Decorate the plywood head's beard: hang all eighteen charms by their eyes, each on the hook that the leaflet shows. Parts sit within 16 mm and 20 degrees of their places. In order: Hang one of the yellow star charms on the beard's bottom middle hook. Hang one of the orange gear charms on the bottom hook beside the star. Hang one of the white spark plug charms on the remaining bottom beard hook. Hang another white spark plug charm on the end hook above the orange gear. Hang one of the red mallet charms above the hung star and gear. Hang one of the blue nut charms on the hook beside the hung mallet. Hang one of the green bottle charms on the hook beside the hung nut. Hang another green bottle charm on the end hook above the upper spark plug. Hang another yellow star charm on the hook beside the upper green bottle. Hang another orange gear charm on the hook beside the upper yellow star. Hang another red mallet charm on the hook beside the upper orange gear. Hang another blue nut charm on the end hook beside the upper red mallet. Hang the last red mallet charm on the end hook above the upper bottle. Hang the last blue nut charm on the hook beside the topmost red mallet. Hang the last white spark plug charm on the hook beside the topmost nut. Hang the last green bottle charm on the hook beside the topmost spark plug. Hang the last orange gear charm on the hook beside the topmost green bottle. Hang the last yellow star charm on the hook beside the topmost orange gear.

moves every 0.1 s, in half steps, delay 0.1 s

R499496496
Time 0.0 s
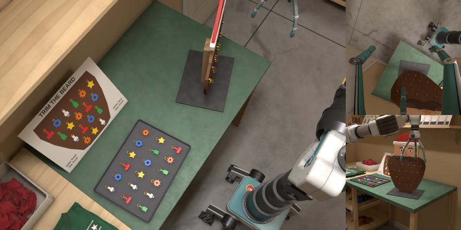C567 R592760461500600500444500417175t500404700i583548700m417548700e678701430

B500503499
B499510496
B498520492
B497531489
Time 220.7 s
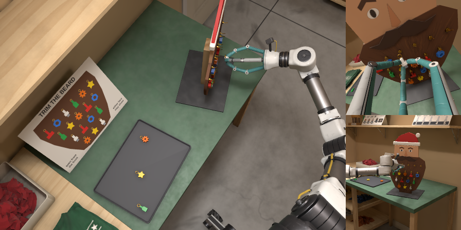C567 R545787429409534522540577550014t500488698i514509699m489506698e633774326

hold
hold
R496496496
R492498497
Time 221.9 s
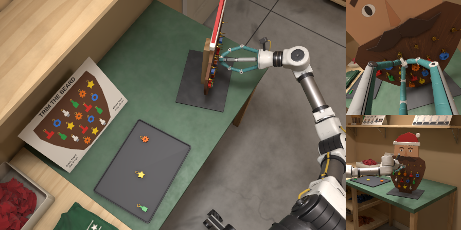C567 R539788430409534521540577550014t500488699i514509699m489506699e629775329

R489500499
R490498498t500504499i491494497m505500499
R494498497t500501500i497498499m502500500
R497500497t500499500i501500500m499500500
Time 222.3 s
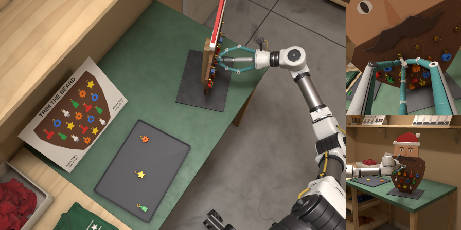C567 R537789431408534521540577550015t500488699i514509699m489506699e628775329

Rt500499500i501501500m499501500
Rt500498500i501501500m498501500
Rt500497500i502501500m498502500
Rt500493500i505502500m495503500
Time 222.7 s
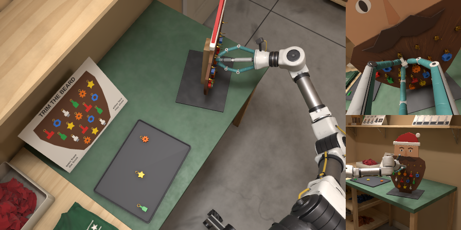C567 R537790431409534521540577550019t500486699i516511699m487507699e628776329

Rt500492500i505502500m494504500
Rt500494500i503501500m495503500
Ri500499500
R503494494
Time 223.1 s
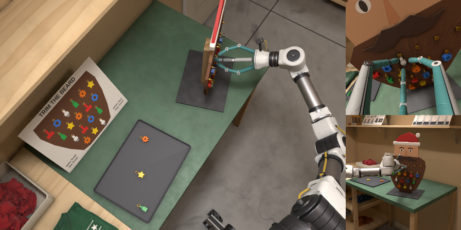C567 R537790431409534521540577550033t500477699i521512699m481511699e628776329

R510492493
R520488490
R532486487
R536484480499500499500
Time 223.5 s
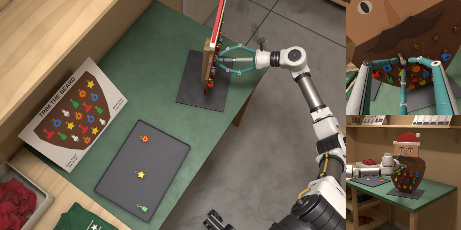C567 R539789430409534522541577549033t500477699i520511699m481511699e630775328

R540488469494498497500e523494487
R538496452486496494500e532488485
R532508431476492489500
R521516408467488484500
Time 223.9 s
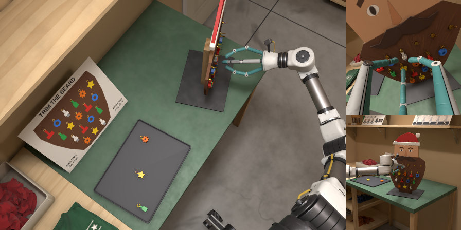C567 R545788425409537519542578546033t500477699i520511699m481511699e636773325

R510524389460484480500
R497530378457484477500
R488534373456486472500
R475534371457488471500
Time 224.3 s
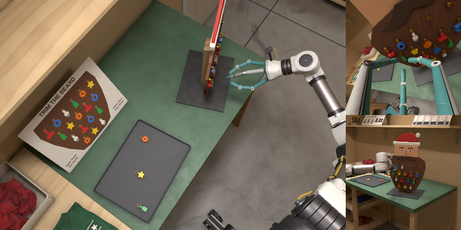C567 R547794405414550501548582531033t500477699i520511699m481511699e645767321

R463534374460490471500
R451536377462492473500
R440536381464496476500
R435534384467498476500
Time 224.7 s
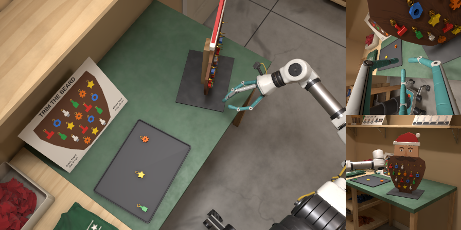C567 R540802381425563482562577513033t500477699i520511699m481511699e648761322

R429534383470500479500
R425532387471502480500
R420532389474504483500
R419532390475504482500e465528518
